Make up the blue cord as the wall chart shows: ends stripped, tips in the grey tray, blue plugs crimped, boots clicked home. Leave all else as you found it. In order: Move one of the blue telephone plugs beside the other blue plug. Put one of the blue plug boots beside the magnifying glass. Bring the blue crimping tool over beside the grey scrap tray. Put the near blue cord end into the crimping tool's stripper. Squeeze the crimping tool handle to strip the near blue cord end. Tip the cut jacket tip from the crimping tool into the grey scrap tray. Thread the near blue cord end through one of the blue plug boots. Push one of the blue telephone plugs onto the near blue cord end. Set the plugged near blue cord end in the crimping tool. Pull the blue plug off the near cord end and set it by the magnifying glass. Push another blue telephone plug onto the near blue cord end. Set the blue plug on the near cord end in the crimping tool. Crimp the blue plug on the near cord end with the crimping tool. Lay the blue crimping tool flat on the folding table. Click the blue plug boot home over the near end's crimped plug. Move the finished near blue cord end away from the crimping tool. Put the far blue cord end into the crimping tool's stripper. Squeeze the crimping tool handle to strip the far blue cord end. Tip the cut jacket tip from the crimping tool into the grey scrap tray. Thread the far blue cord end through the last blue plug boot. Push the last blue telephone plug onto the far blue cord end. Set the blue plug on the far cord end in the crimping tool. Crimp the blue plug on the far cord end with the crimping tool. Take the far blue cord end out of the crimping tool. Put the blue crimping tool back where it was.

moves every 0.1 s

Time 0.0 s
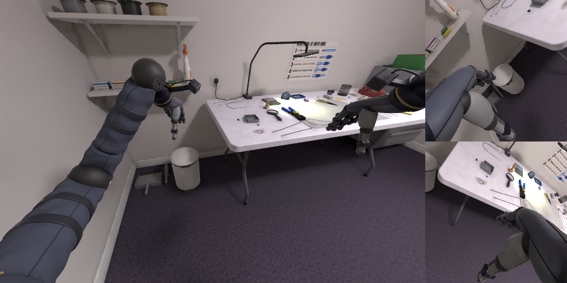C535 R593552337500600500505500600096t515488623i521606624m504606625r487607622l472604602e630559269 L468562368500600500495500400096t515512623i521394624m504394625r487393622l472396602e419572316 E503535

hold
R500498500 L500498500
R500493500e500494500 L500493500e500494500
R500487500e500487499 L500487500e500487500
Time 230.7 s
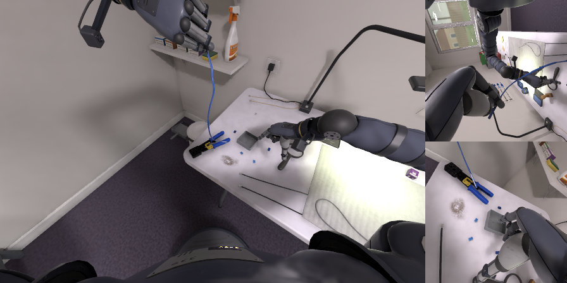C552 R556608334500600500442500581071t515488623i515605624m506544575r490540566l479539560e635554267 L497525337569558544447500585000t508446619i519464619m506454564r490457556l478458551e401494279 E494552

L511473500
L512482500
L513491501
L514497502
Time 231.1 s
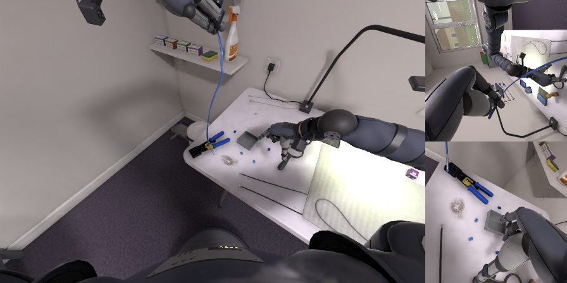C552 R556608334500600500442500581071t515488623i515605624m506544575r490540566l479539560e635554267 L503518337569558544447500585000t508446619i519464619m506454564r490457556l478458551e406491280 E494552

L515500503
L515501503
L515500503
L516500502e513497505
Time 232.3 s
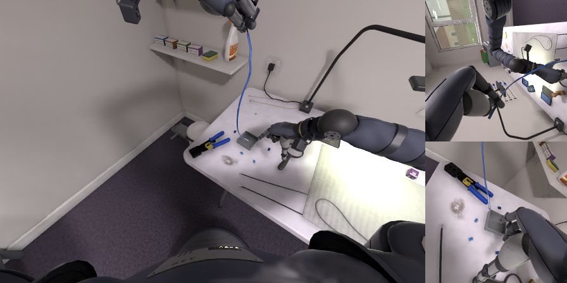C552 R556608334500600500442500581071t515488623i515605624m506544575r490540566l479539560e635554267 L517518339569557544447500585000t508446619i519464619m506454564r490457556l478458551e417490285 E494552

hold
hold
hold
hold
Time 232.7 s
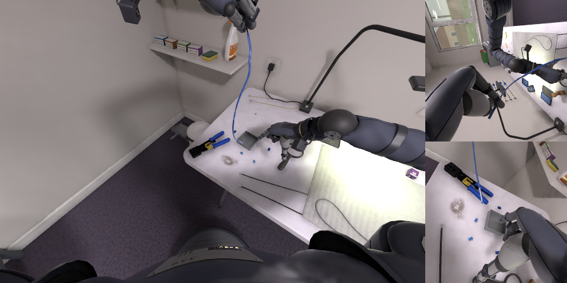C552 R556608334500600500442500581071t515488623i515605624m506544575r490540566l479539560e635554267 L516518339569557544447500585000t508446619i519464619m506454564r490457556l478458551e417490285 E494552

hold
hold
hold
hold
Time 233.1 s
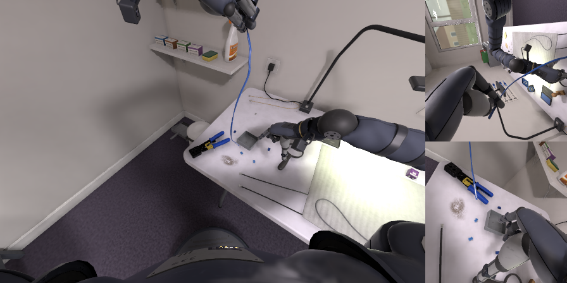C552 R556608334500600500442500581071t515488623i515605624m506544575r490540566l479539560e635554267 L516518339569557544447500584000t508446619i519464619m506454564r490457556l478458551e417490285 E494552

hold
hold
hold
hold
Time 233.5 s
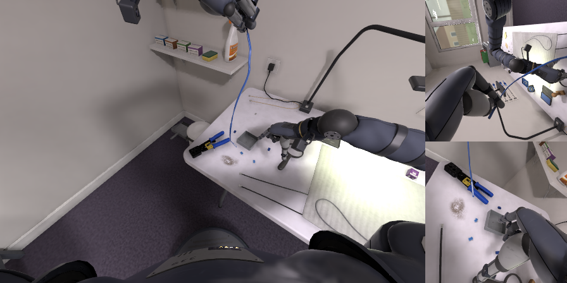C552 R556608334500600500442500581071t515488623i515605624m506544575r490540566l479539560e635554267 L516518339569557544447500584000t508446619i519464619m506454564r490457556l478458551e417490285 E494552

hold
hold
hold
hold
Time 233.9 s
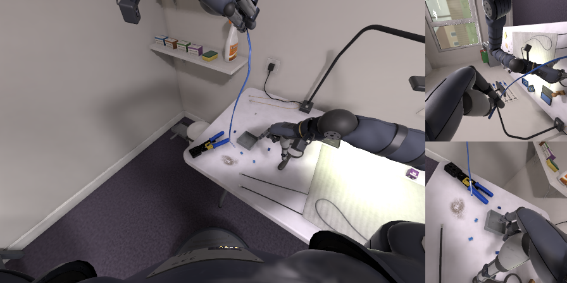C552 R556608334500600500442500581071t515488623i515605624m506544575r490540566l479539560e635554267 L516518339569557544447500584000t508446619i519464619m506454564r490457556l478458551e417490285 E494552

hold
hold
hold
hold
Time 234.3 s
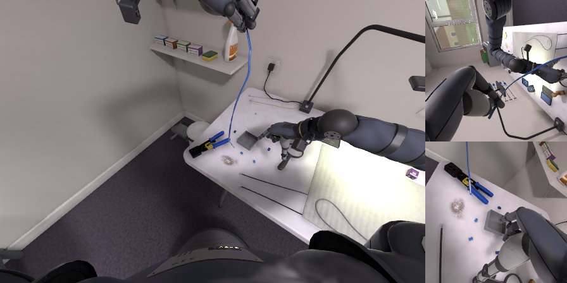C552 R556608334500600500442500581071t515488623i515605624m506544575r490540566l479539560e635554267 L516518339569557544447500585000t508446619i519464619m506454564r490457556l478458551e417490285 E494552

hold
hold
hold
hold
hold
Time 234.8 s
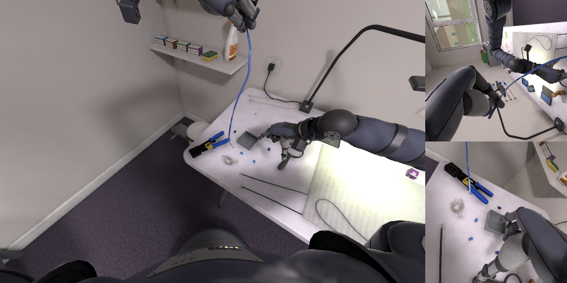C552 R556608334500600500442500581071t515488623i515605624m506544575r490540566l479539560e635554267 L516518339569557544447500585000t508446619i519464619m506454564r490457556l478458551e417490285 E494552

L500512500
L500524500
L500529500
L500528500
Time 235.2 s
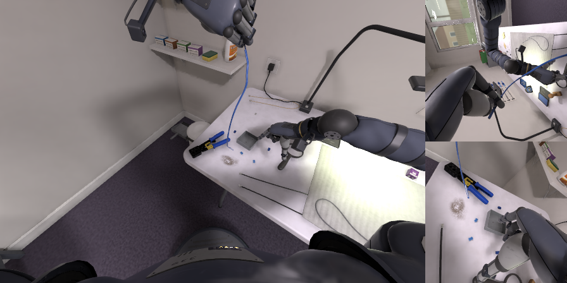C552 R556608334500600500442500581071t515488623i515605624m506544575r490540566l479539560e635554267 L517526339569557544447500585000t508446619i519464619m506454564r490457556l478458551e415493287 E494552

L499528499
L498527500e495508506
L496522501e496506504
L495517501
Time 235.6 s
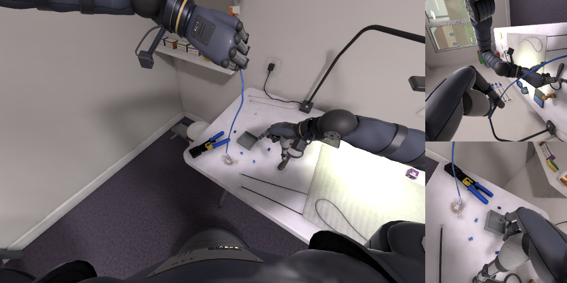C552 R556608334500600500442500581071t515488623i515605624m506544575r490540566l479539560e635554267 L516538340569557544447500584000t508446619i519464619m506454564r490457556l478458551e413496290 E494552

L494515501
L493514501
L492514501
L493514501
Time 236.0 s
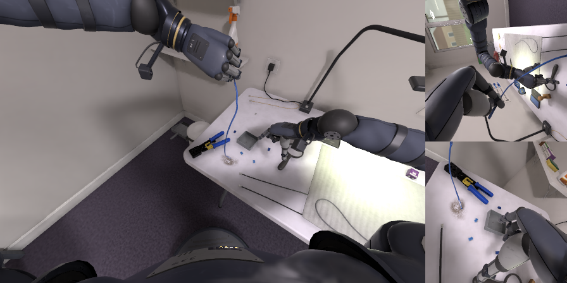C552 R556608334500600500442500581071t515488623i515605624m506544575r490540566l479539560e635554267 L513544340569557544446500584000t508446619i519464619m506454564r490457556l478458551e410499291 E494552

L493514501
L493514502
L493514502
L493514501
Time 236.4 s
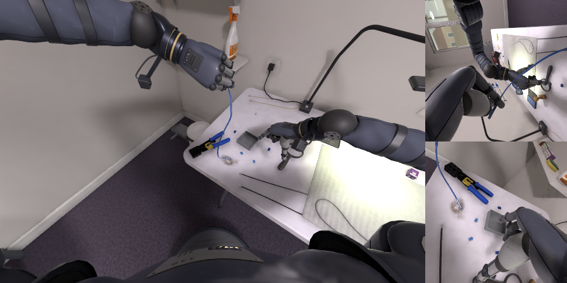C552 R556608334500600500442500581071t515488623i515605624m506544575r490540566l479539560e635554267 L510550341569557544447499584000t508446619i519464619m506454564r490457556l478458551e408503292 E494552

L493514501
L493513501
L495508501
hold
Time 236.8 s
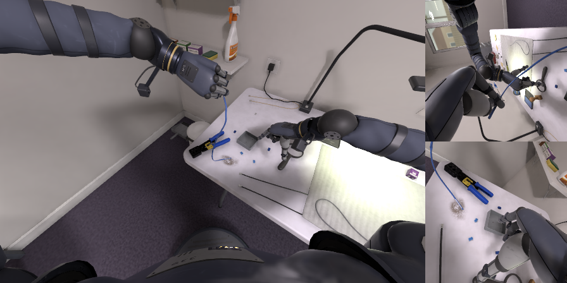C552 R556608334500600500442500581071t515488623i515605624m506544575r490540566l479539560e635554267 L507556341569557544446500584000t508446619i519464619m506454564r490457556l478458551e405505293 E494552

hold
hold
hold
R493503502500503500500t500501500i500499500 L494507501
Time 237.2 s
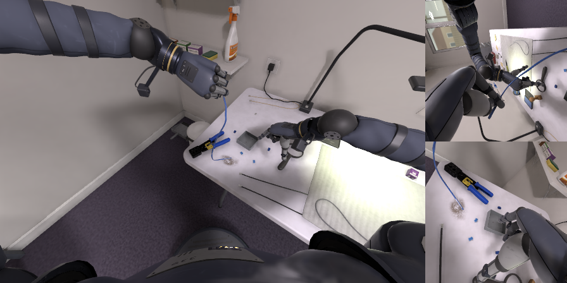C552 R556608334500600500442500581071t515488623i515605624m506544575r490540566l479539560e635554267 L507556341569557544447500584000t508446619i519464619m506454564r490457556l478458551e405505293 E494552

R486507504500507500500t500510501i499491501 L489514502e494505500
R483509505500508500500t500513501i499488501 L486517503
R483509505501509500500t500513499i500485495 L486516503
R483509505501509500500t500511493i500487489 L487516502
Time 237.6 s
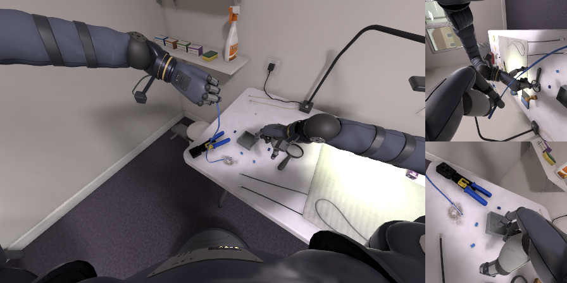C552 R549611336500600500452500588051t515501624i515591624m506544575r490540566l479539560e632558275 L502562342569557544447500584000t508446619i519464619m506454564r490457556l478458551e402509293 E494552

R484509505500509500500t500513485i501487483 L487516502
R484509505500508500500t501511485i502489488 L486516502
R483508505500508500500t501511490i501490495e486510523 L486517502
R483508505500509500500t501511495i501490499 L487516502
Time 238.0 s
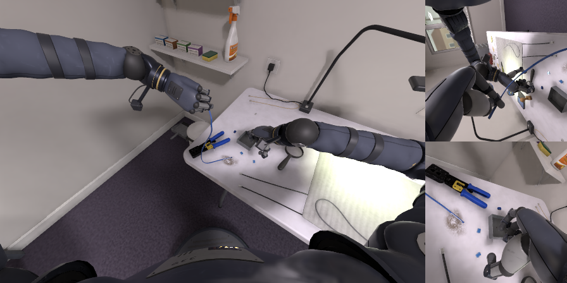C552 R542615338499600500463500593027t516517608i516574608m506544575r490540566l479539560e627564285 L496569343569557544447500585000t508446619i519464619m506454564r490457556l478458551e398513293 E494552

R484508505500509499500t501510498i501488500 L487516502
R484510504500508499500t501509500i501495500 L487516503
R484509505500508500500t501506500i501495500 L487516503
R484508505500508500500t500505500 L487516502
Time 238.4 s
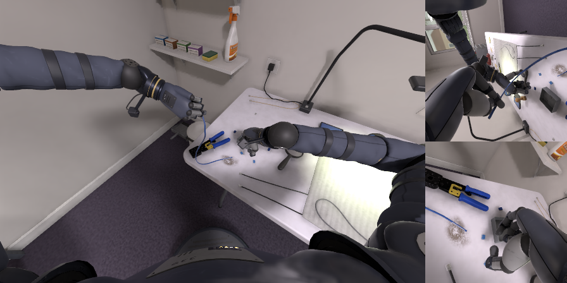C552 R535619340500600500476500597010t517529607i518564608m506544574r490540566l479539560e619569294 L490576345569557544447500585000t508446619i519464619m506454564r490457556l478458551e395518293 E494552

R485508504500508500500t499495499i500497499m500500499l500500499 L487515502e490516500
R490505502500505500500t500499499i501495498m500500497r500500498l501500497 L492509501e493512500
Rt501502500i499500500m500499500r500501500l501500500 L497503500
R500500500t501503501i500501501m500500501r500500501l500500501
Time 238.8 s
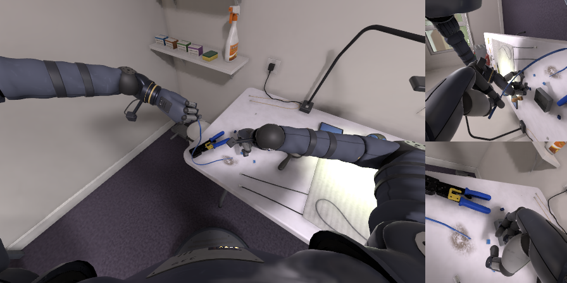C552 R531621341500600500483500599007t517529606i518560607m506544573r490540565l479539558e615573298 L487581345569557544447500585000t508446619i519464619m506454564r490457556l478458551e393522293 E494552

Rt500499500
Rt500501500i500501500
Rt500502500
hold
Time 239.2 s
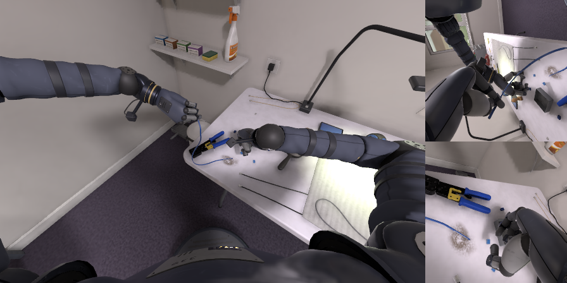C552 R531621341500600500483500599007t518531607i518562608m506544574r490540566l478539560e614573298 L487581345569557544447500584000t508446619i519464619m506454564r490457556l478458551e392522293 E494552

hold
hold
hold
hold
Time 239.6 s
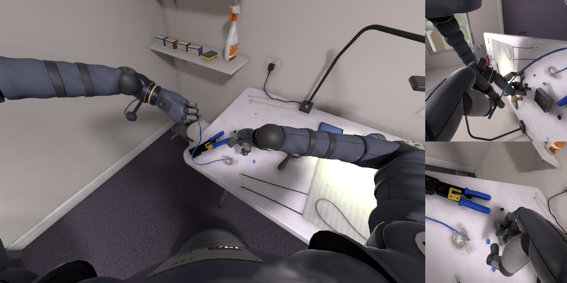C552 R531621341500600500483500599006t518532607i518562608m506544574r490540566l478539560e614573298 L487580345569557544447500584000t508446619i519464619m506454564r490457556l478458551e392522293 E494552

hold
hold
R493512501500501500500
R487524501500502500500
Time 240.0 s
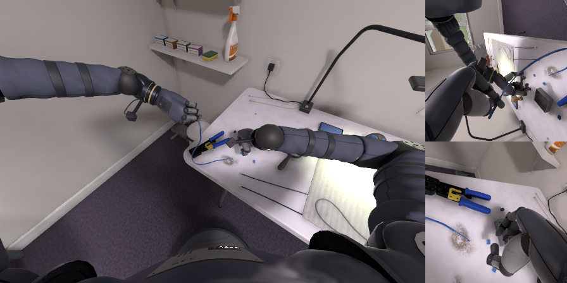C552 R530623342500600500484500599006t518532607i518562608m506544574r490540566l478539560e613574299 L487580345569557544447499585000t508446619i519464619m506454564r490457556l478458551e392522293 E494552

R485529501500502500500
R485528501501502500500
R485528501501502500500e484516506
R487527501500502500500e485514505
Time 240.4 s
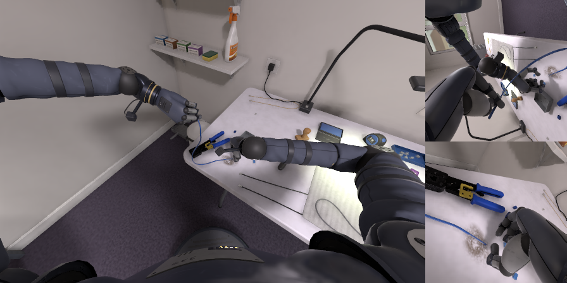C552 R523636342500600500487500599006t518532607i518562608m506544574r490540566l478539560e606582302 L487581345569557544447500584000t508446619i519464619m506454564r490457556l478458551e392522293 E494552

R492520501e490510502
R497513500e496506500
R500508499
R500507499
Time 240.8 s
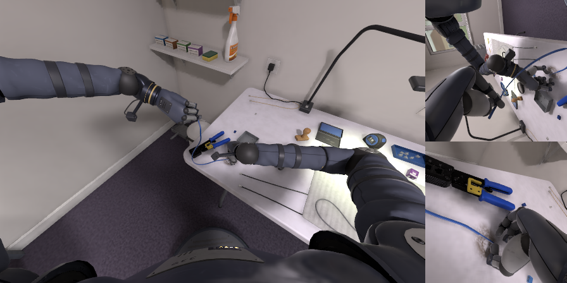C552 R521643342500600500488500599006t518532607i518562608m506544574r490540566l478539560e604585302 L487581345569557544447500585000t508446619i519464619m506454564r490457556l478458551e392522293 E494552

R500505500
hold
hold
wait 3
R501499500
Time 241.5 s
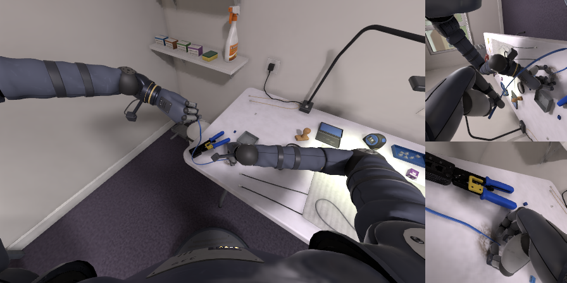C552 R521644342500600500488500599006t518532607i518562608m506544574r490540566l478539560e603586302 L487581345569557544447500584000t508446619i519464619m506454564r490457556l478458551e392522293 E494552

hold
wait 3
R500501500
hold
R500501499
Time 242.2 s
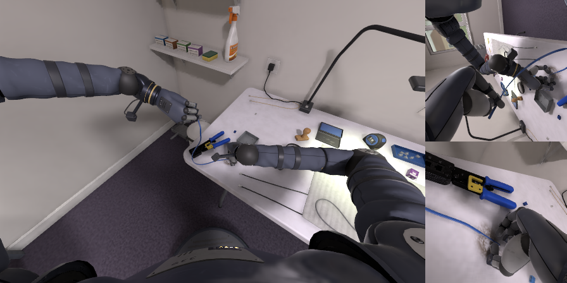C552 R521644342500600500488500599006t518532607i518562608m506544574r490540566l478539560e604586302 L487581345569557544447500585000t508446619i519464619m506454564r490457556l478458551e392522293 E494552

R500501500
R500501500
R500501500
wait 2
Rt500504500i500495501
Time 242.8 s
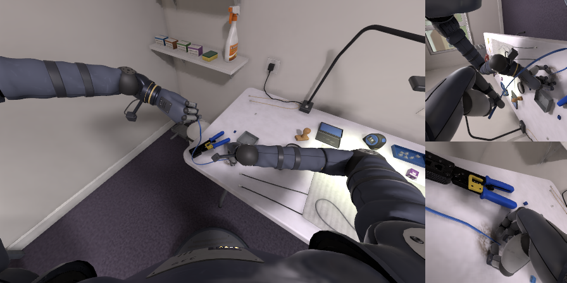C552 R521644342500600500488500599006t518532607i518562607m506544574r490540566l478539560e604586302 L487581345569557544447500584000t508446619i519464619m506454564r490457556l478458551e392522293 E494552

R500501500
Rt500504500i501495500
Ri501495500
Ri501495500
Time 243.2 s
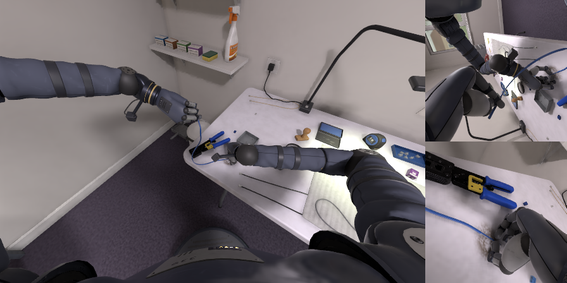C552 R521644343500600500488500599000t518536607i519556608m506544574r490540566l478539560e604586302 L487581345569557544447500585000t508446619i519464619m506454564r490457556l478458551e392522293 E494552

Rt500502500i500495500
Rt500502500
R500501499t500504500
Rt500500499
